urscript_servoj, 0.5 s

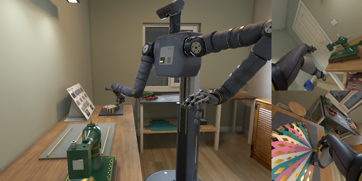R joints 16 5 83 89 -47 -78 63, 123 -653 54, 0 0 -100, -82 -57 -1, 15, tips 17 25 106, 17 68 108, 7 43 74, -10 40 66, -21 39 60. L joints -14 98 -65 132 -77 -77 145, 338 379 252, 72 0 -70, -70 0 -72, 96, tips 15 12 123, 21 -106 124, 4 -106 125, -13 -107 122, -28 -104 102. Torso joints 810. Base. Camera 900 829 459, -54 -83 -16, -83 55 -1
servoj([0.2741, 0.0874, 1.4416, 1.5578, -0.8249, -1.3685, 1.0936]) # right
rq_move(215) # right
set_thumb([0.017, 0.025, 0.106]) # right
set_index([0.017, 0.068, 0.108]) # right
set_middle([0.007, 0.043, 0.074]) # right
set_ring([-0.010, 0.040, 0.066]) # right
set_little([-0.021, 0.039, 0.060]) # right
servoj([-0.2410, 1.7141, -1.1402, 2.3081, -1.3418, -1.3517, 2.5233]) # left
rq_move(0) # left
set_thumb([0.015, 0.012, 0.123]) # left
set_index([0.021, -0.106, 0.124]) # left
set_middle([0.004, -0.106, 0.125]) # left
set_ring([-0.013, -0.107, 0.122]) # left
set_little([-0.028, -0.104, 0.102]) # left
set_torso([0.810])
set_base([0.000, 0.000, 0.0000])

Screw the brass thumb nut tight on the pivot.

servoj([-0.1788, 0.0304, 1.3206, 1.7259, 0.0413, -1.0759, 0.2377]) # right
rq_move(214) # right
set_thumb([0.017, 0.025, 0.107]) # right
set_index([0.018, 0.067, 0.108]) # right
set_middle([0.007, 0.043, 0.075]) # right
set_ring([-0.010, 0.040, 0.065]) # right
servoj([-0.2416, 1.7140, -1.1409, 2.3082, -1.3434, -1.3528, 2.5235]) # left
set_base([0.000, 0.000, -0.0004])
